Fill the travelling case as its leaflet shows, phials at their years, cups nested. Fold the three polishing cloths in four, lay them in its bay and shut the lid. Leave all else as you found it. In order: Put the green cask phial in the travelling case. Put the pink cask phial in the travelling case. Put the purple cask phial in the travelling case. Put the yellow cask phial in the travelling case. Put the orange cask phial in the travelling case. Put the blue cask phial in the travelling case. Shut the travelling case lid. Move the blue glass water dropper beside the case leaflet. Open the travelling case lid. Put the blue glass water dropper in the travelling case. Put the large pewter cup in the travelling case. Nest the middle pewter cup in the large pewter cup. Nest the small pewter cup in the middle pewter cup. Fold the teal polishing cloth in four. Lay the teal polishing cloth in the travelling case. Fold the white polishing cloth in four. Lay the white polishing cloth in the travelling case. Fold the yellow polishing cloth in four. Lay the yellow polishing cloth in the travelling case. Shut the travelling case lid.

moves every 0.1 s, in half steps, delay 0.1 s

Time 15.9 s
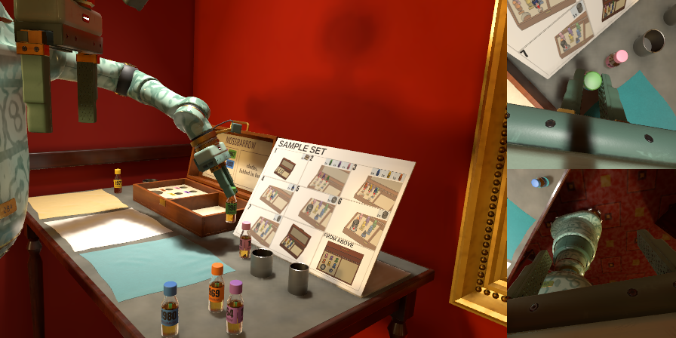C511 R450511368500600501501501400110e423467301 L490563500549586490479500402020e408496549

L460488601500464500500
L460490601500464500500
L460490601500464500500
L460492601500464500500
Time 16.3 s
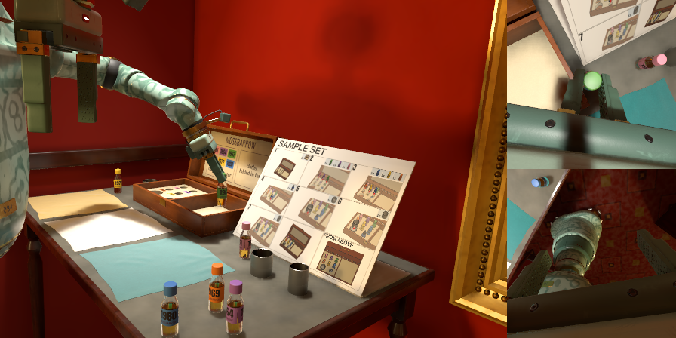C511 R449511368500600501501501400110e423467301 L482560520550587502504500400020e395492555

L460494601500464500500
L465496601500464500500
L469500602500464500500
L472504604502464501500
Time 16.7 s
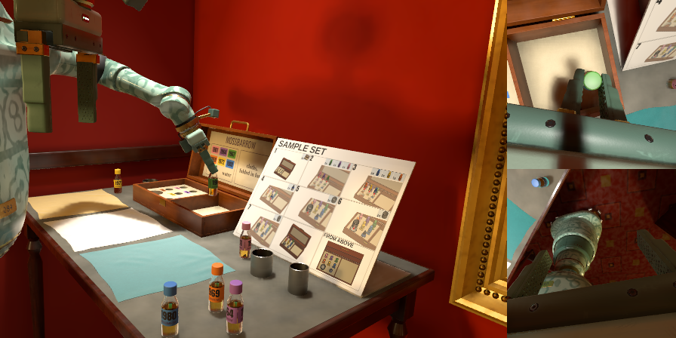C511 R449511368500600501501501400110e423467301 L474559542548587515531499405020e383489558

L472504604502464501500
L472504604500464500500
L471504603500464500500
L470504600500464500500
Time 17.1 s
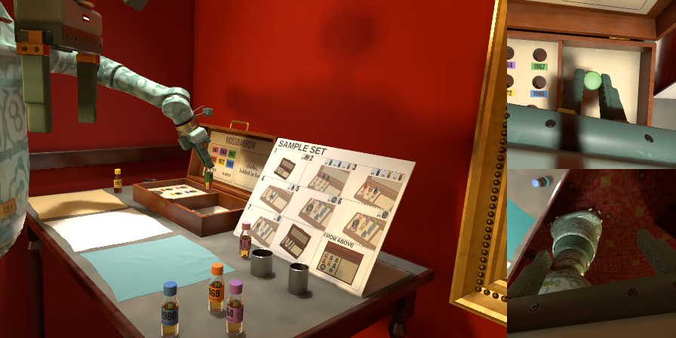C511 R449511368500600501501501400110e423467301 L467560567541587528558499418020e377487559

L474504595502466501500
L477510583502468501500
L484526554501480498500
L492538526501492498500
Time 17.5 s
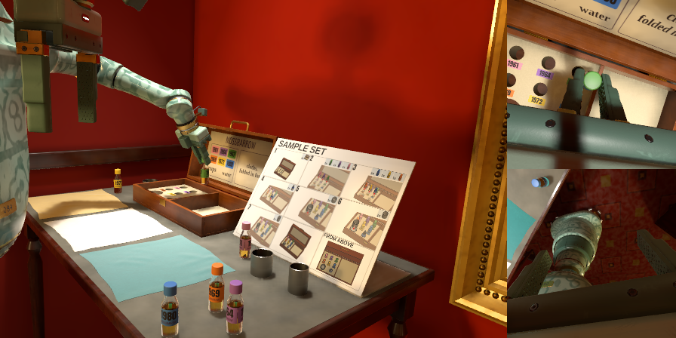C511 R449511368500600500501500400110e423467301 L462562587532587537576500435020e378487559

L497540508
L500530500
L498516499
L498506499
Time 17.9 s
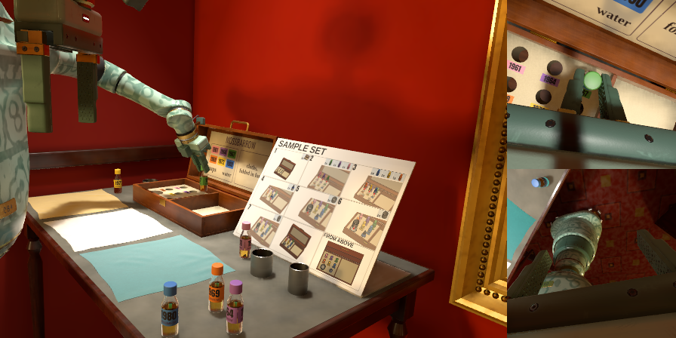C511 R449511368500600500501500400110e423467301 L462569589532587538577500436020e380489558

hold
hold
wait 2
L499496497
hold
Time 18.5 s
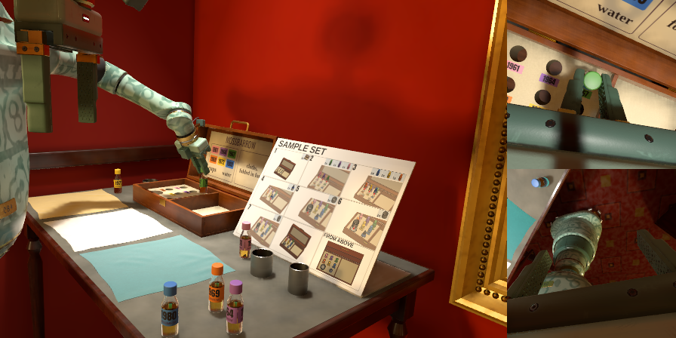C511 R449511368500600500501500400110e423467301 L462570589532587538577500436020e380489558

hold
hold
L502504501501500503500
L503510499502500504500
L501512498
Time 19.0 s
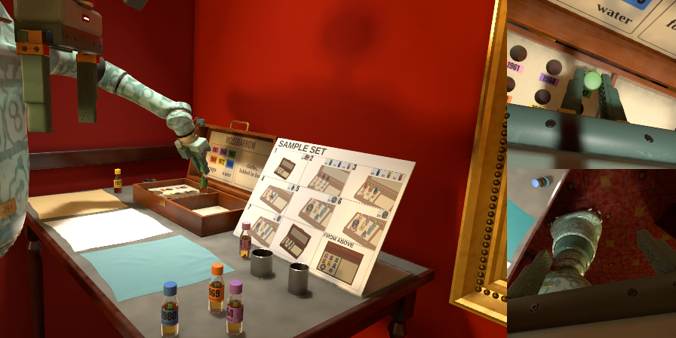C511 R449511368500600500501500400110e423467301 L462570588532587538577500436020e381489558

L500508500
L500506500
L498506499
L498508499
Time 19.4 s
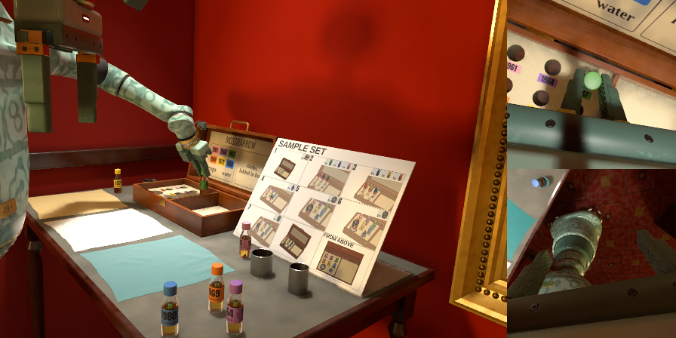C511 R449511368500600500501500400110e423467301 L462573588531587539577502436020e382491558

L500510500
hold
hold
hold
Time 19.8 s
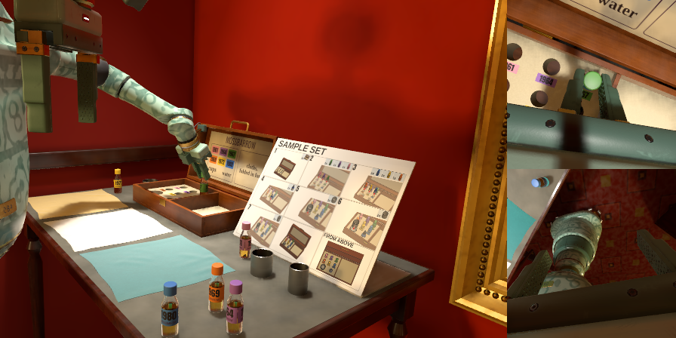C511 R449511368500600500501500400110e423467301 L462575588531587539577502436020e383491558

L498500499
L498504499
L498508499
L499508502
L499510502
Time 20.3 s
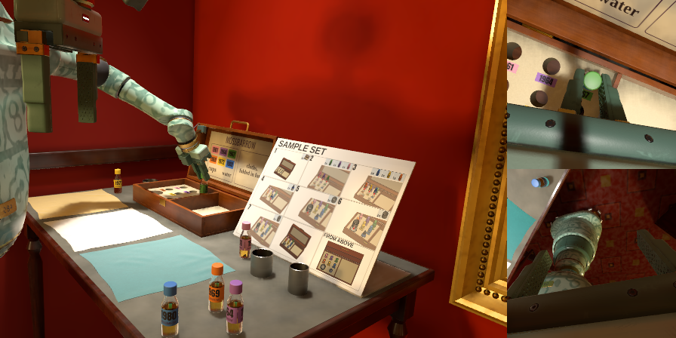C511 R449511368500600500501500400110e423467301 L462576588531587539577502436020e383492558

L500512500
L499510497
L498508499
L498506499
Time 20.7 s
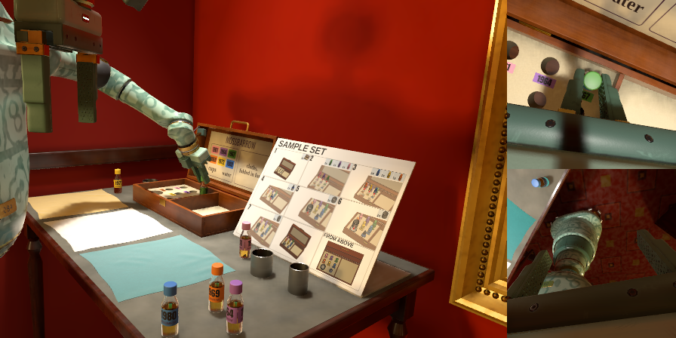C511 R449511368500600500501500400110e423467301 L462578588531587539577502436020e384492558

L498504499500500500516
hold
hold
hold
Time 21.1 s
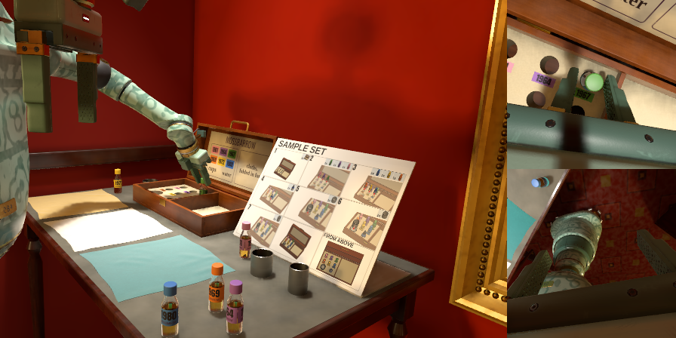C511 R449511368500600500501500400110e423467301 L462579588531587539577502436036e384493557

hold
hold
hold
hold
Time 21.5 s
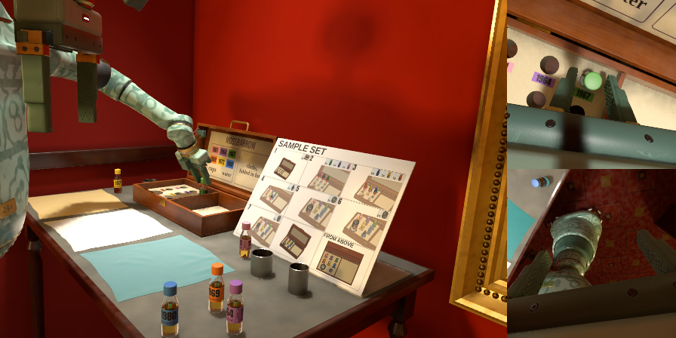C511 R449511368500600500501500400110e423467301 L462579588531587539577502436036e384493557

L495484497
L493466493500500500503
L491452485
L493448471500502500500
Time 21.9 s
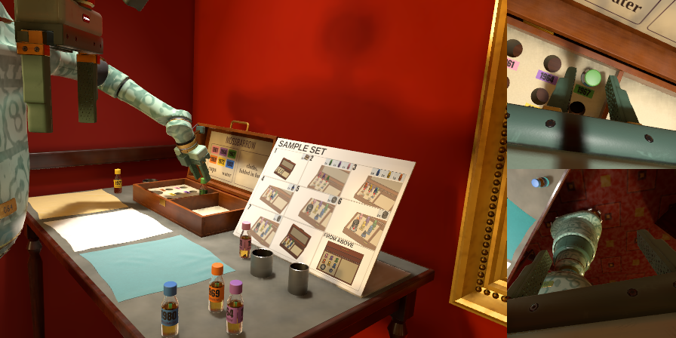C511 R449511368500600500501500400110e423467301 L461573587531587539577502436039e381490558

L506460447500510500500
L523476424500518500500
L532486411500524500500
L535490406498524499500
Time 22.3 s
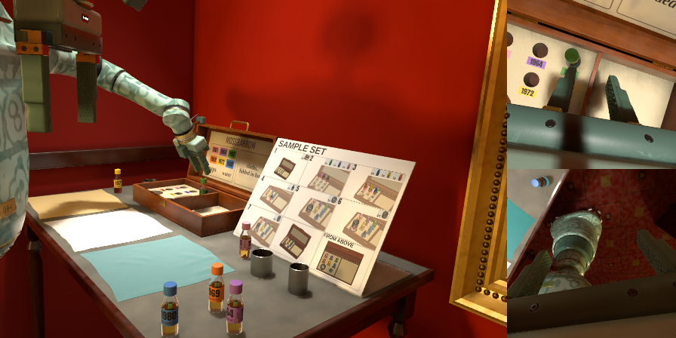C511 R449511368500600500501500400110e423467301 L464567572535586536569502427039e379488558

L535490403498524499500
L535492403498524499500
L535492403498524499500
L535492403499524502500
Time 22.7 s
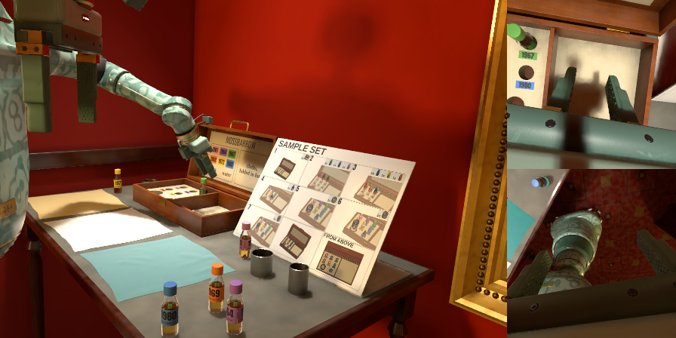C511 R449511368500600500501500400110e423467301 L471565554541587529557501418039e383490558

L535494403499524502500
L536498404498524499500e549514487
L536504404498524499500
L538508405500524500500
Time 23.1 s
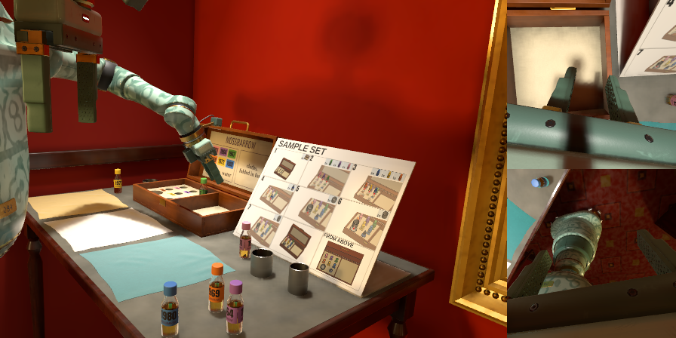C511 R449511368500600500501500400110e423467301 L479565530546587519539500408039e395495555

L536514404500524500500
L535514406500522500500
L535514406498522499500
L535512406498524499500
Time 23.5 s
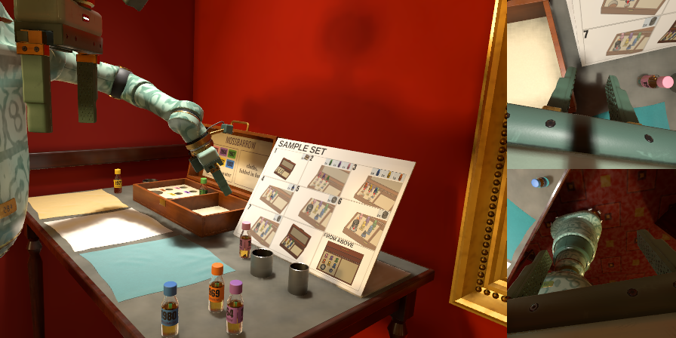C511 R449511368500600500501500400110e423467301 L487568510548587511523500403039e407500549

L533512409500524500500
L533512414500520500500e554514461
L527510427500516500500
L523506439500516500500
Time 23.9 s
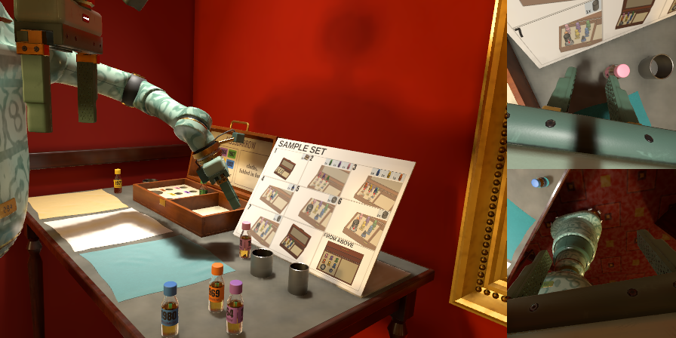C511 R449511368500600500501500400110e423467301 L494570493549587504509500400039e416504542

L515506455500512500500
L511504469498508499500
L505502484
hold
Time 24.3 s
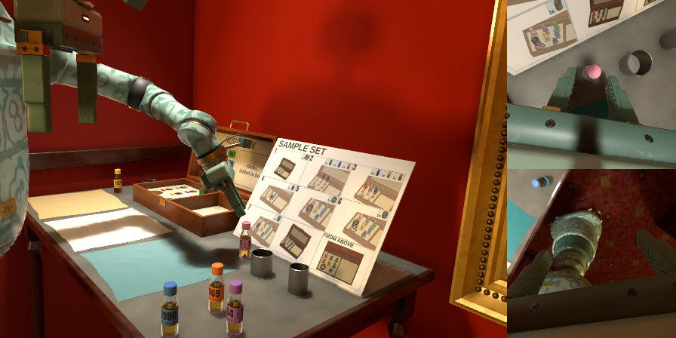C511 R449511368500600500501500400110e423467301 L497572484549587500501500400039e423506537

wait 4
L497500501
hold
hold
hold
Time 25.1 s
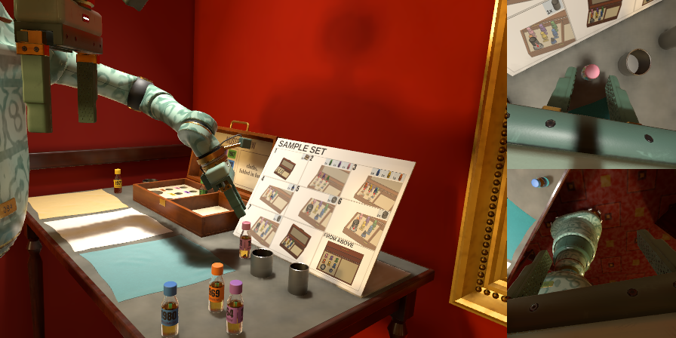C511 R449511368500600500501500400110e423467301 L497572484550587500501500400039e423506537

L503506499
L506514499501500498497
L508524498
L510530499500500500496
L508530498
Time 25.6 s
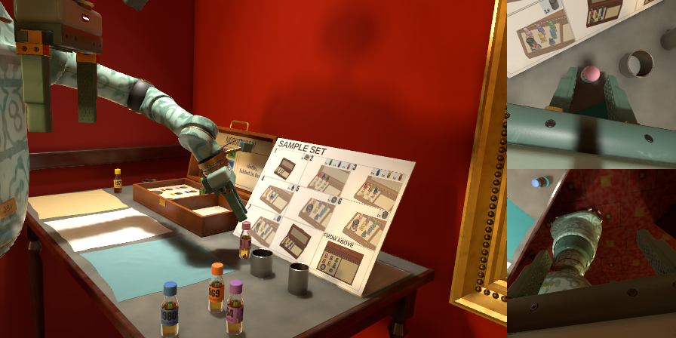C511 R449511368500600500501500400110e423467301 L498576484550587501501500400033e424509535

L508526498
L507520500501500498500
L503514499
L501506498
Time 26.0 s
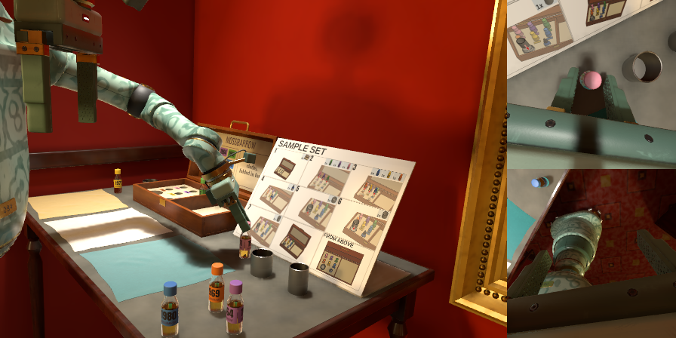C511 R449511368500600500501500400110e423467301 L500581484550587501501500400033e424511533

hold
hold
L500498500500500500491
hold
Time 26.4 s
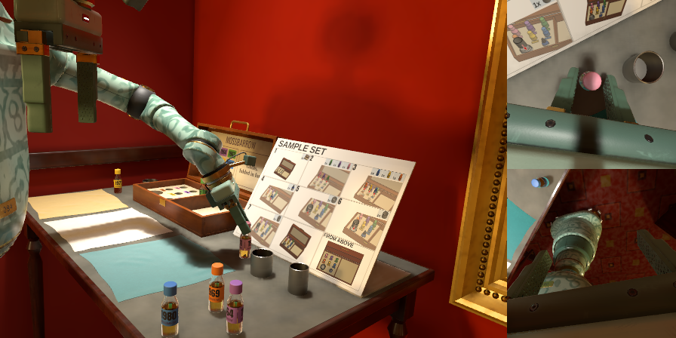C511 R449511368500600500501500400110e423467301 L500582484550587501501500400032e424511532

hold
hold
L499500502500500500489
hold
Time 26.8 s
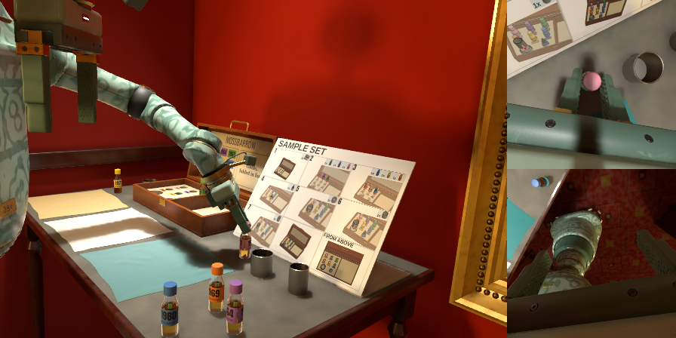C511 R449511368500600500501500400110e423467301 L500582484550587501500500400020e424511532

hold
hold
L497482501500500500492
L497462501
L497440501
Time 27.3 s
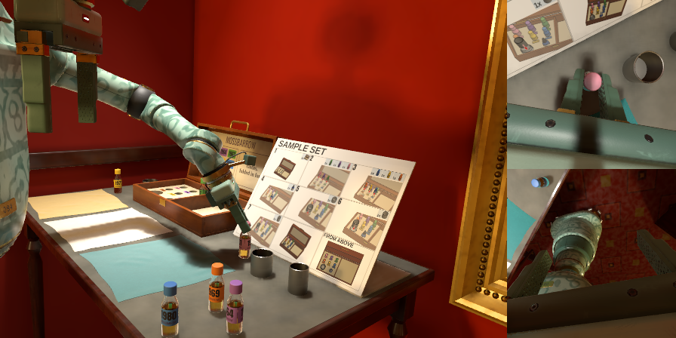C511 R450511368500600500501500400110e423467301 L500579484550586501501500400020e424510534

L492428504
L483428522500494500500
L473438545500488500500e473460537
L461458567500482500500e456466545
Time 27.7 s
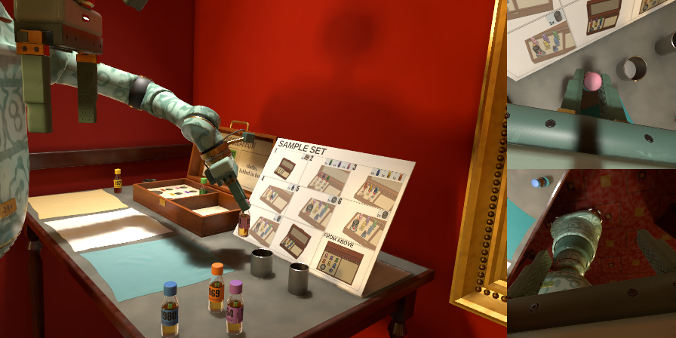C511 R450511368500600501501501400110e423467301 L498567486550586501502500400020e422504537

L450476587500478500500e439474549
L446484596500476500500
L447486595500476500500
L447486595500476500500
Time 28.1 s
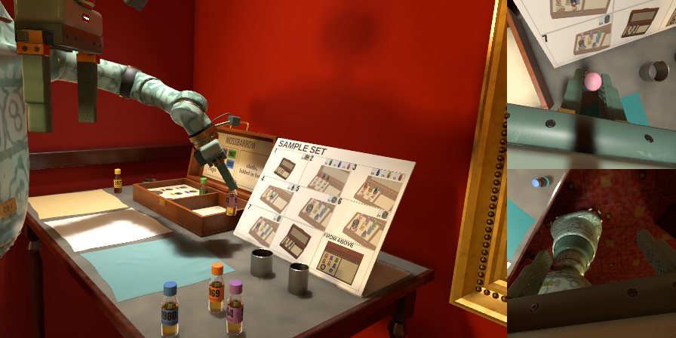C511 R449511368500600501501501400110e423467301 L489560503550586509517500401020e410498548

L446484594500476500500
L445484595499474502500
L445486595501474503500
L445490595502476501500
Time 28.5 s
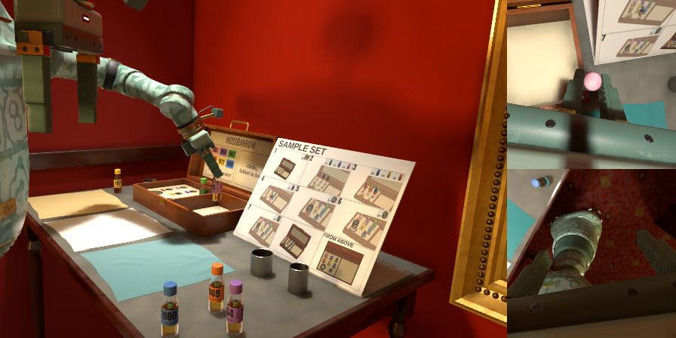C511 R449511368500600501501501400110e423467301 L476557526547586518537500407020e390491556

L446494594500478500500
L444496592500478500500
L443498594500478500500
L442500591500478500500
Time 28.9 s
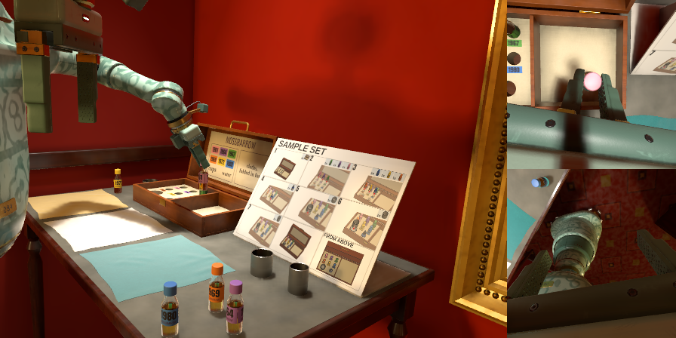C511 R449511368500600501501501400110e423467301 L466556544543586525551500414020e379487558

L443498594500478500500
L443498594502478501500e446486498
L441498593502478501500e448488495
L442498591500480500500
